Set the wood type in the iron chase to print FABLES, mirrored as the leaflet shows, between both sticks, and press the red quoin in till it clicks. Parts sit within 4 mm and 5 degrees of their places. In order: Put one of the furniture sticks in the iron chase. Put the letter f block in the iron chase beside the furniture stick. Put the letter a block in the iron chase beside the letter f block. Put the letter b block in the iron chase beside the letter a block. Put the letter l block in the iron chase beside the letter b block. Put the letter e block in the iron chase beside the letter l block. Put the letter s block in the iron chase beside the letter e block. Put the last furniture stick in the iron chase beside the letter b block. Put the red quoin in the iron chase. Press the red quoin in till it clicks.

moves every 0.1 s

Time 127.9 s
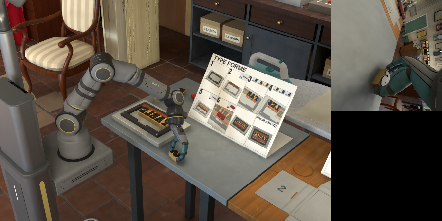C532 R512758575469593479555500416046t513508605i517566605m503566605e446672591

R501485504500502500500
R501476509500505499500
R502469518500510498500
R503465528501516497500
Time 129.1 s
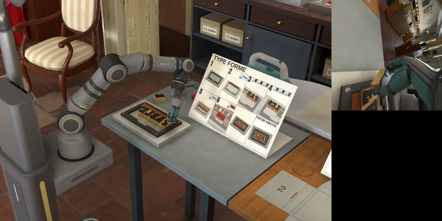C532 R507740616471596503488500401045t513507605i518565606m503565606e454679603

R464500549502524502500
R459500546502524502500
R455501542502524503500
R452501538502524503500e488490501
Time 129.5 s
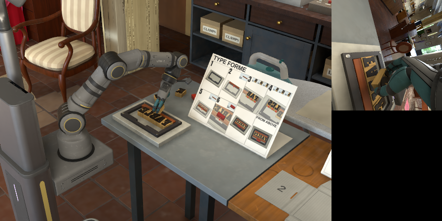C532 R493740633472595514459501409045t513507605i518565606m503565606e452678608

R451503533502523504500e486489498
R452505529502523504500e485488496
R457508523502520504500
R466511517502516504500
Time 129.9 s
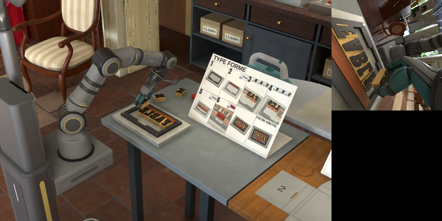C532 R475742645473594523436501423045t513507605i518565606m503565606e446674607

R478512510501511503500
R489512505
R496508501
R499505500501500500500
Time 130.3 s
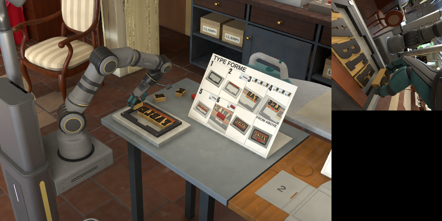C532 R469746648473593526429499430045t513507605i518565606m503565606e445673607

hold
hold
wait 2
R500501501499501499500
R499504501
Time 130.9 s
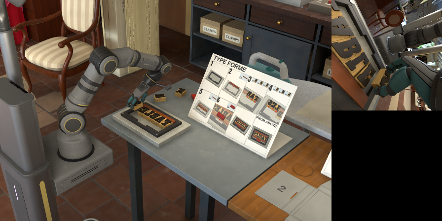C532 R469746648474593527428500430045t513507605i518565606m503565606e445673607

R499506501499501498500
R500506500
R501505499
R503504497
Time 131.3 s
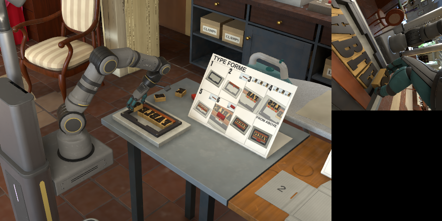C532 R469748648476593526428501431045t513507605i518565606m503565606e445673607

R504503496
R503503497
R502504499
R501505500
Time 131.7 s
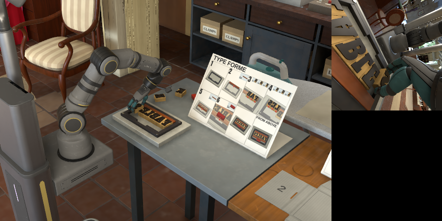C532 R470750647476593526428501431045t513507605i518565606m503565606e445674607

R500506500
R500506500
R500506500
R500505500
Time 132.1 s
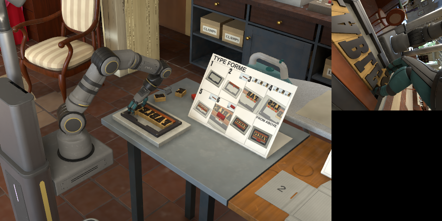C532 R470752647476593526428501431045t513507605i518565606m503565606e446674607

hold
hold
hold
R501499500499500499500t500509499i500494499m500497499
R501499500498500498500t500502500i500499500m500499500
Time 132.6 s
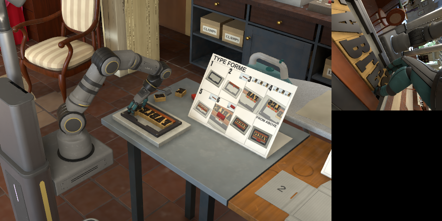C532 R470753647476593526428501431045t513507605i518565606m503565606e446674608

R500498500497500498500t500499500i500501500m500501500
R500498500498500497500t500499500i500502500m500502500
R499497499502500493500t500499500i500502500m500502500
R499496498506500489500t500498500i500503500m500503500
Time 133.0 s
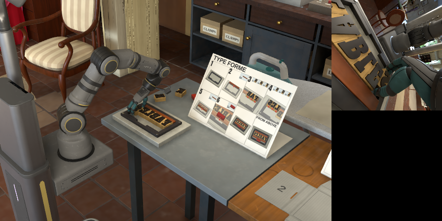C532 R470752647480595524428503431050t512505605i518567606m503567606e445673608

R498494497509500485500t500496500i500508500m500507500
R499494498510500484500t500497500i500507500
R503495502508500488500t500499500
R508497507505500493500t500502500
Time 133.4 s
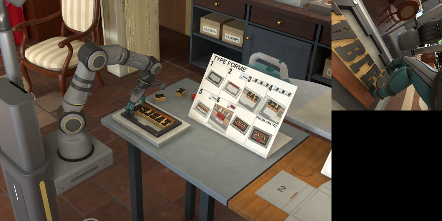C532 R470750647498594535430524432059t512502605i518574606m503574606e435667603

R511499511
R511500511
R507500507
hold
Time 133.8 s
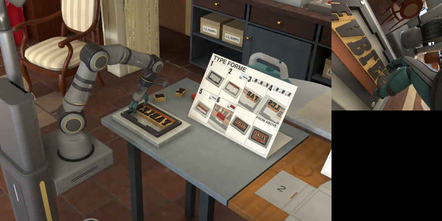C532 R474750651499593537431526433058t512504605i518575606m503575606e437669605

Ri500499500
R501500500
Ri500498500
R501499500
R500496498m501499499
R498492497i500498500
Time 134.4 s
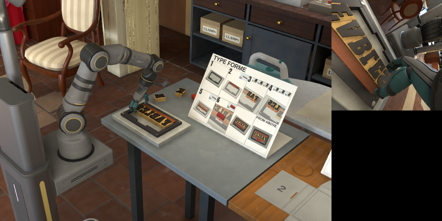C532 R474750651499593537431526433058t512504605i518575605m503575605e437668605

R498485497m501499499
R499478499m499500500
R500474500m499500501
R500475500i500501500
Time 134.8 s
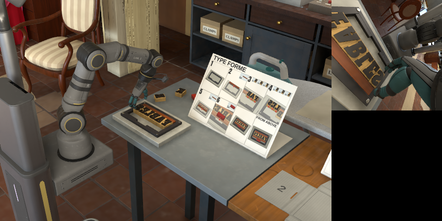C532 R473743650500593537431526433057t512504605i518573605m503574605e434667603

R501483500
R501492500
hold
hold
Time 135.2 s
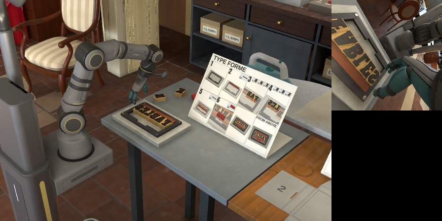C532 R473739650500593537431526433057t512504605i518574605m503574606e433666603

hold
Rt500499500i499502500m500496499
Rt500494500i498507500m500483491
Rt500489499i496512499m501467475
Rt500488499i496512498m502469463
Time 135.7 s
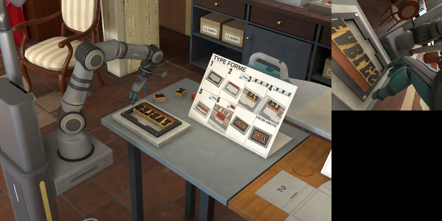C532 R473739650499593537431526433056t512496604i515584605m504547589e433666603

Rt500491499m501482468
hold
Rm501499493
hold
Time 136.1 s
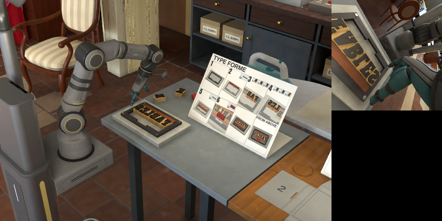C532 R473739650499593537431526433060t512490603i513589604m505537563e433666603

Rm500500499
hold
B499504497
B498513489
B496524479
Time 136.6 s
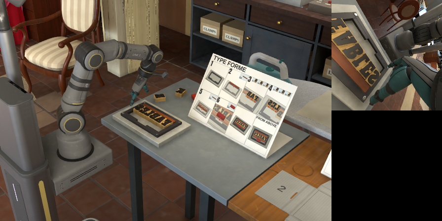C532 R473739650500593537430526434060t512490603i513589604m505537563e431666604

B495535470
B494545461
B493553454
B493560448
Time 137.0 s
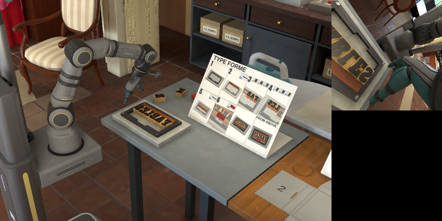C532 R465739653504593537423526441060t512490603i513589604m505537563e419666611

B492565443
B492568440
B492569440
B492569440
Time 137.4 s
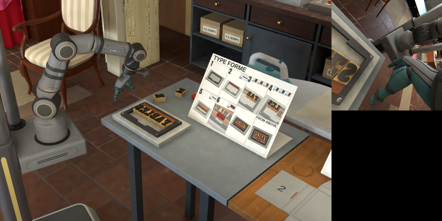C532 R455739659510593535415526455060t512490603i513589604m505537563e403666626

B492566442
B493562446
B494555453
B494547459
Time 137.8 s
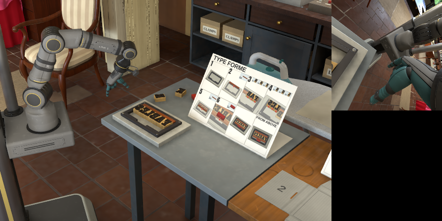C532 R446739667515593533409526469060t512490603i513589604m505537563e390666641

B495537467
B496527476
B497516486
hold
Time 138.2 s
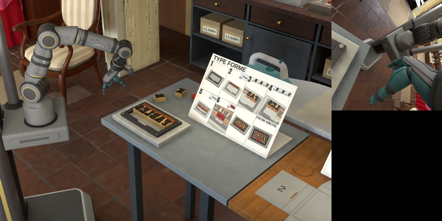C532 R443739670518593532407526476060t512490603i513589604m505537563e384666649

hold
hold
hold
hold
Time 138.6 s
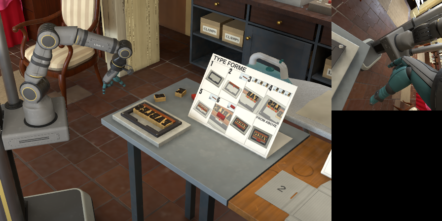C532 R443739670518593532407526476060t512490603i513589604m505537563e384666649

hold
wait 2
B501502499
B503505495
B506510491
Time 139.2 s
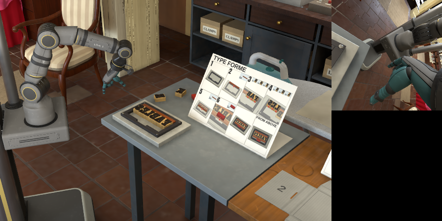C532 R443739670518593532406526477060t512490603i513589604m505537563e385666650

B509516486
B512522481
B515527476
B518532472
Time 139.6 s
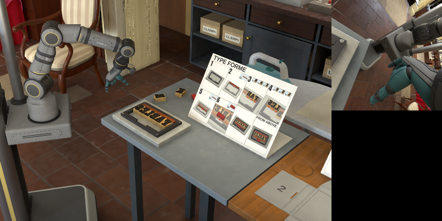C532 R446739674520593531405526481060t512490603i513589604m505537563e387666657

B521537468
B524541464
B526545460
B528549456
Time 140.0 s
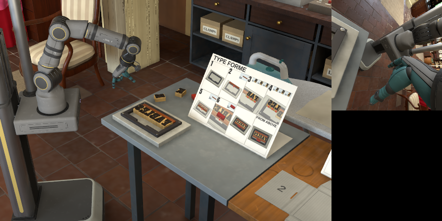C532 R454739682523593529404526491060t512490603i513589604m505537563e393666672

B531553453
B533556450
B535558448
B536560446
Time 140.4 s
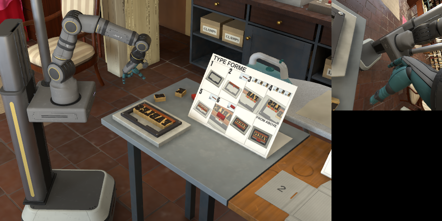C532 R466739692527593525404526505060t512490603i513589604m505537563e404666690

B538563444
B539564443
B540565442
B540566441
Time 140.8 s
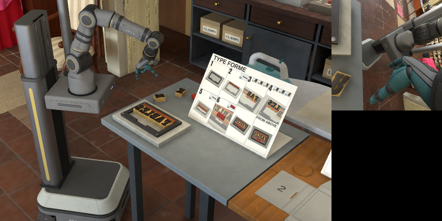C532 R481739701530593521406526521060t512490603i513589604m505537563e420666709

B540566440
B539565441
B539565442
B539564443
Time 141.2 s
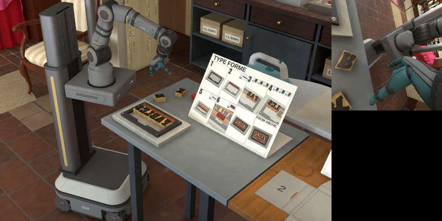C532 R498739708534593515411526537060t512490603i513589604m505537563e439666726

B538562444
B536560446
B534558448
B533555451
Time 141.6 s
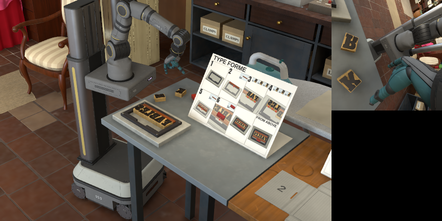C532 R515739711535593510418526550060t512490603i513589604m505537563e459666738

B531552454
B528548457
B525544461
B523540464
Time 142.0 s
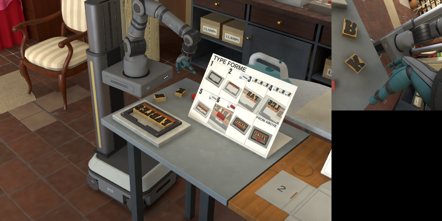C532 R528739712536593505425526560060t512490603i513589604m505537563e476666746

B521536468
B518531473
B515526478
B511521482
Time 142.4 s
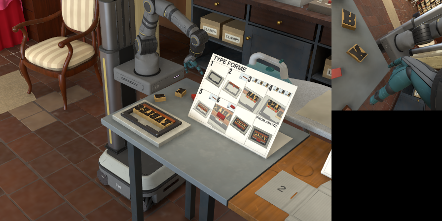C532 R537739711537593502430526566060t512490603i513589604m505537563e488666750

B508515486
B505510491
hold
hold
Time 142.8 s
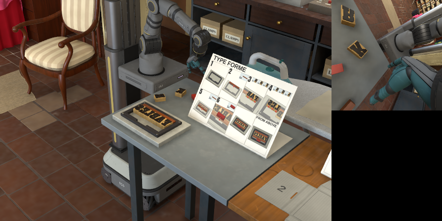C532 R540739711537593501432526568060t512490603i513589604m505537563e492666751

hold
hold
hold
hold
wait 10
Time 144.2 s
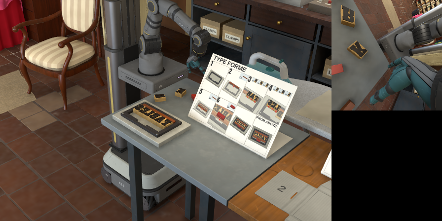C532 R540739711537593501432526568060t512490603i513589604m505537563e492666751

R503500498498497500500t500504501i500490502
R506501496495493500500t500509501i500485502
R511502494490487500500t500512501i500484501
R515502492487482501500t500513500i500489500
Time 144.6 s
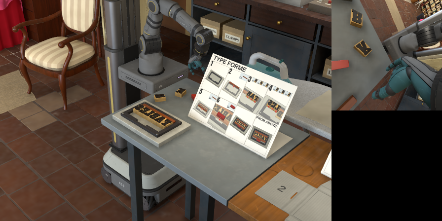C532 R542739709537593498425531558042t512500605i513573606m505537563e493667751

R520502489483477502500t500511500i500490500
R523502488481474503500t500511500i500494500
R524501487480473504500t500511500i500495500
R524500487480472504500t500499500i500498500
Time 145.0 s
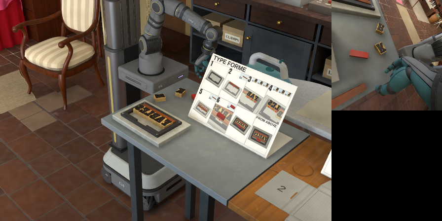C532 R550740705535593488410537523025t512513605i513565606m505537563e496667751

R524500486481472506500t500503500i500493499m500500499
R525500486482471507500i500497500
R525500486482471508500t500504500i500499500
R525500486483471509500i500498500
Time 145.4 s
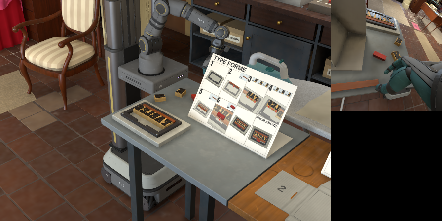C532 R559740700533592479406529481022t513515605i513562605m505536562e501668751

R525501486484472511500t501508499i501492499m500500499
R525502486485472512500t500502500i500501500m500500501
R525506486486472513500
R523510487487473513500
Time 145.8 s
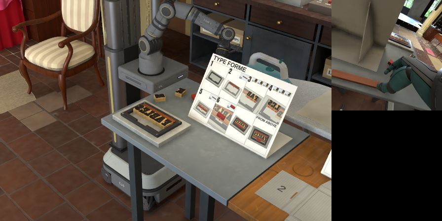C532 R568741694527593473416509446019t513518605i513561605m505536562e506671750

R520514488490476512500
R515515491492481510500
R510514494495488507500
R505511497497493503500e504505494
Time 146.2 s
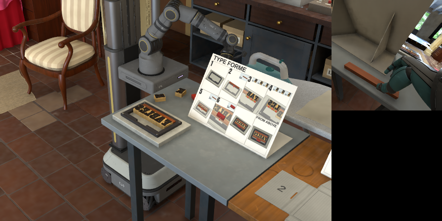C532 R574747692522593470430493429020t513517605i513562605m505536563e511674749

R502506497499497501500
hold
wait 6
R499499500
hold
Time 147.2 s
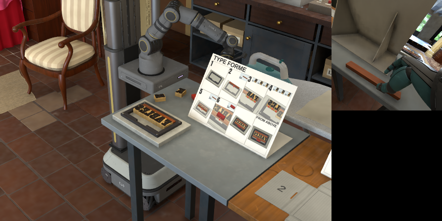C532 R574748691522593470432493427020t513517605i513562605m505536563e512675747

hold
R499500499
hold
R500502497
R501506494
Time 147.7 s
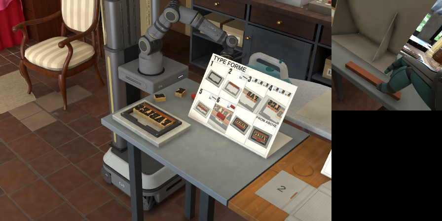C532 R574748691522593470432493427020t513517605i513562605m505536563e511675747

R502512489
R504518485
R505521485
R505522487500500500500
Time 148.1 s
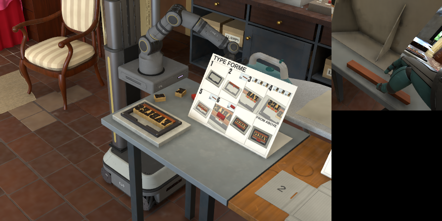C532 R576754686522593470431493428020t513517605i513562605m505536563e514679744

R503518492
R502512495
R501506498
hold
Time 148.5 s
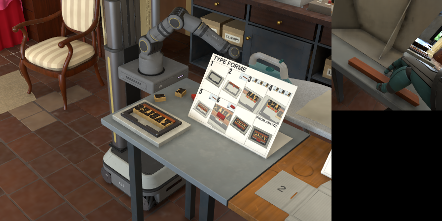C532 R576759684522593470431493428020t513517605i513562605m505536563e517681742

R500501500
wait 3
Rt500503500i500497500
Rt500505500i500495500
Rt500505500
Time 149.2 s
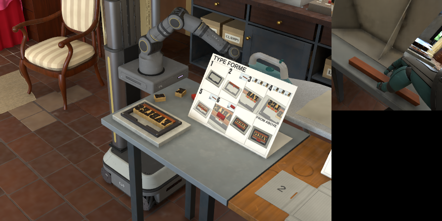C532 R576759684522593470431493428015t513520605i513559605m505536563e517682742

Rt500505500i500495500
Rt500505500i500495500
Rt500505500i500495500
Rt500505500i500495500
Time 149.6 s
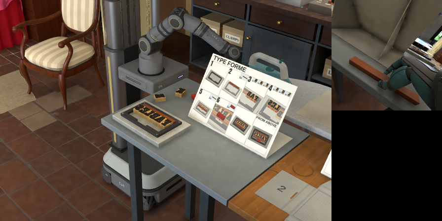C532 R576759684522593470431493428008t513525605i513555606m505536563e517682742

Rt500503499i500497499
Rt501508497i501492497m500500498
Rt501513496i502488496m500500497
R499499499t501514496i502487496
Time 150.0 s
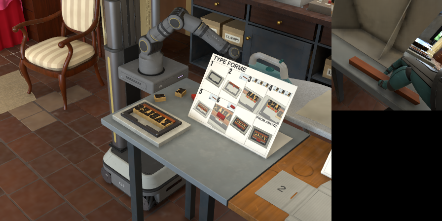C532 R576759684522593470431493428007t513526604i514553605m505537560e517682742

R499494499t501514496m500500497
R498488500m500500497
R496478504500497502500
R491470507500493503500m500500497
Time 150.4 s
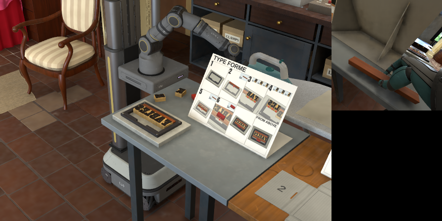C532 R575754685521593471433492426006t513526604i514553605m505537557e516680743

R486465512500486506500
R482466514500480508500
R481472515500474511500m500500498
R483478513501471512500
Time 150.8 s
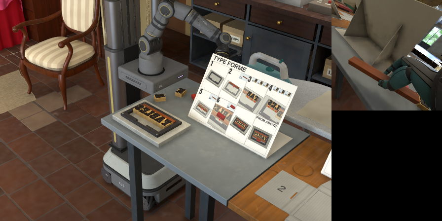C532 R569743690518595476456486411006t513526604i514553605m505537555e505670751

R486485510502468512500
R490490507502467512500m500501498
R493494505502466511500
R495496503502466510500
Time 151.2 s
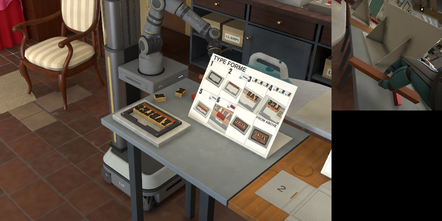C532 R566739694512598484498484401007t513526604i514553605m505538553e495665759

R496497502503466510500
R497498502504466509500
R498498503505465508500
R498499504505465507500
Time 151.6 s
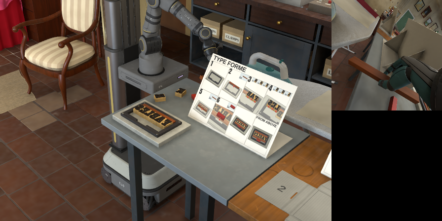C532 R564739695506600494542492409007t513526604i514553605m505538552e491663763

R497499504505465506500
R496499504505465506500
R494499507506465505500
R491500510507464504500
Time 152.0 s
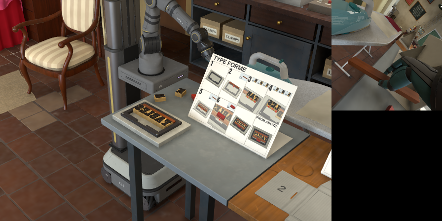C532 R562739698500600501576501435007t513526604i514553605m505538552e488663763

R487500514508464503500
R485499517509464502500
R483499519509464502500
R481500520510464501500
